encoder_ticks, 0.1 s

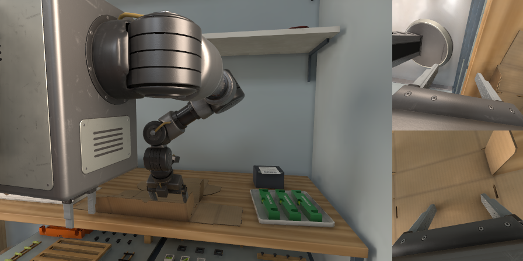R joints 88 5 -123 103 -60 -40 3, 531 -68 18, 52 3 -86, 7 -100 0, 106. L joints 94 7 -129 132 -57 -21 121, 318 129 31, 0 0 -100, 100 7 0, 87. Torso joints 774. Base. Camera -276 -411 365, 95 29 -10, 29 -96 0
3048,2109,650,3225,1370,1589,2081,106,3123,2127,585,3553,1399,1813,3428,87,774,0,0,2048

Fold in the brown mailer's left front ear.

3033,2110,643,3199,1395,1601,2049,106,3101,2182,615,3483,1382,1847,3326,87,775,0,0,2048
